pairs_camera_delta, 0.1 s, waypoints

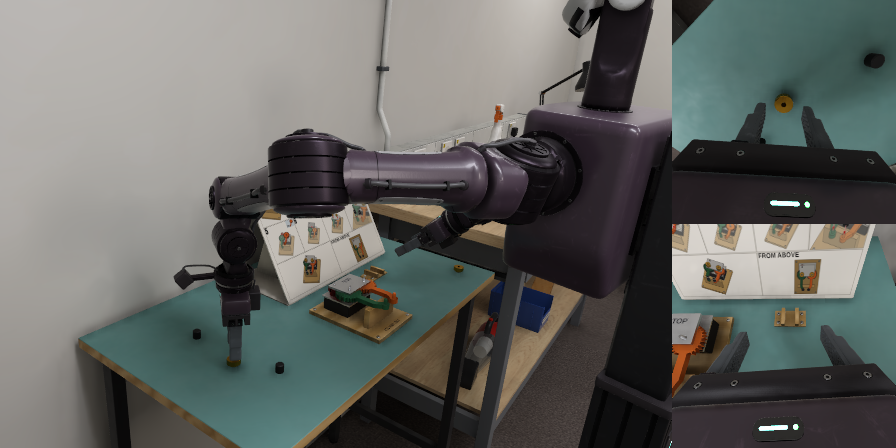R 179 50 1312, -70 43 58, 51 -27 82, 90. L -187 222 986, -6 94 35, -24 -35 90, 45. Base. Camera 604, 6 -94 -35

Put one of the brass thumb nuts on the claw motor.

R: position x=+0 y=+0 z=+0 | L: position x=-2 y=+21 z=+7
